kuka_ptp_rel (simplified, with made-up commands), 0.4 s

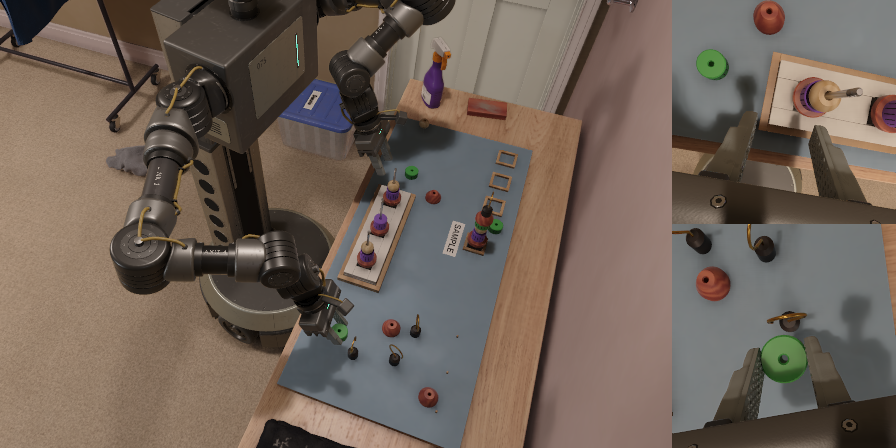R joints 92 65 -99 108 -61 -12 -65, 551 -413 107, 40 11 -91, 26 -97 0, 35. L joints 116 -7 -114 128 -70 -10 51, 415 40 141, 37 5 -93, 16 -99 0, 45. Torso joints 749. Camera 825 -878 1236, -31 51 -81, 86 52 0

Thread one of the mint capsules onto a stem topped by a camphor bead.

R: PTP_REL {A1 6.31, A2 -5.17, A3 -0.16, A4 11.29, A5 -7.31, A6 -1.75, A7 17.26}
R: GRIP(30.1)
L: PTP_REL {A1 -0.20, A2 10.74, A3 -7.39, A4 4.80, A5 2.98, A6 -0.26, A7 6.70}
L: GRIP(41.3)
